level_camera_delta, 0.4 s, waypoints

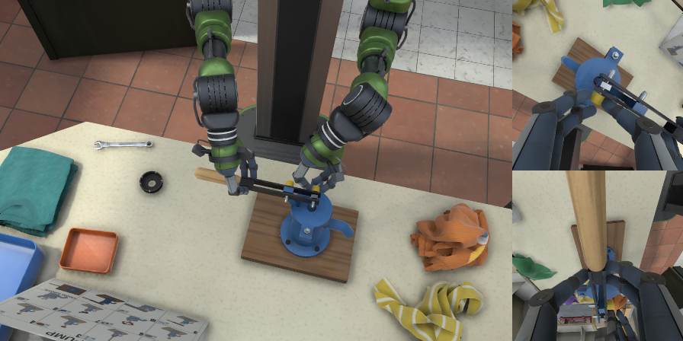R -15 1013 496, 32 94 -10, 24 2 97, 21, tips 0 -20 146, 12 19 146, -12 18 147. L 138 1008 486, -5 98 -21, -97 -10 -24, 10, tips 0 14 146, 12 -18 147, -12 -8 144. Camera 1277, 1 89 46, 100 -1 0

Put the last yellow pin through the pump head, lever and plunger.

R500500500500500500519t500490500i500509500m500509500 L500500500500500500512t500508500i500500500m500492502
